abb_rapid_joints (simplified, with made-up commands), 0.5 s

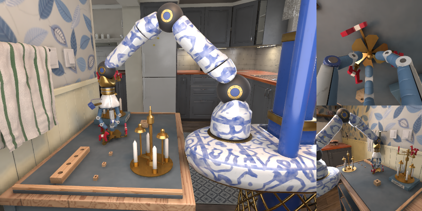R joints 14 37 -2 94 2 49 48, 543 -134 892, 1 0 -100, 43 -90 1, 30, tips 0 -24 146, 20 11 146, -20 11 147. Torso joints 517. Camera 321 668 1191, 1 -97 -25, -100 -1 -1
MoveAbsJ [13.9,36.6,-2.2,93.9,1.7,49.2,47.8], v10, fine, tool0;
g_MoveTo 30.4;
Set_thumb [0.0,-23.8,146.2];
Set_index [19.7,11.5,146.4];
Set_middle [-20.1,11.1,146.6];
Set_torso [516.8];

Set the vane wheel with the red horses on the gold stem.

MoveAbsJ [13.9,38.5,-2.2,94.6,1.9,46.4,47.7], v50, fine, tool0;
g_MoveTo 14.1;
Set_thumb [0.0,-16.0,146.2];
Set_index [12.5,7.3,146.4];
Set_middle [-11.0,6.4,146.8];
